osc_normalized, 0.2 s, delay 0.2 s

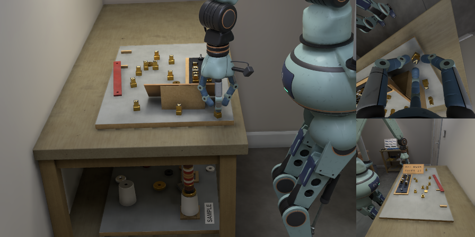R 333 273 60, 1 0 -100, 87 49 1, 28, tips 0 -22 146, 19 11 147, -19 11 146. Base. Camera 390 1538 722, 4 -87 -49, -100 -2 -4

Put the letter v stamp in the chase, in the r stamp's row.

[0.000, 0.000, -0.015, 0.000, 0.000, 0.000, 0.74, 0.000, 0.013, 0.000, -0.016, -0.007, 0.000, 0.013, -0.006, 0.000, 0.000, 0.000, 0.000]
